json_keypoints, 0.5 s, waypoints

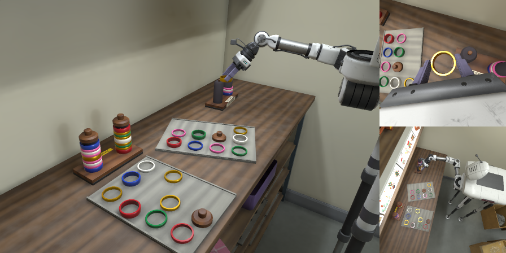R 785 -212 185, 52 38 -77, 57 -82 -1, 59. Base. Camera 241 943 588, 48 -74 -47, -83 -55 3
{"arm": {"points": [722.8, -257.6, 277.4, 762.2, -180.1, 185.8, 807.7, -244.9, 184.7]}, "base": [0.0, 0.0, 0.000]}

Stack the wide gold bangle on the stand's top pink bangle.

{"arm": {"points": [787.1, -425.1, 263.1, 846.1, -362.9, 171.1, 871.8, -433.4, 170.6]}, "base": [-0.1, 0.1, 0.000]}
